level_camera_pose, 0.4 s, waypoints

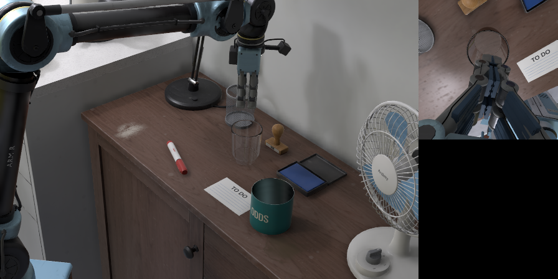R 107 892 1465, -1 100 0, -11 0 -99, 0. Camera 1866, 1 57 82, 100 -2 0
R527723616499600500489500401000

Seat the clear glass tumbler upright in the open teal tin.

R528730617499600500489500401000
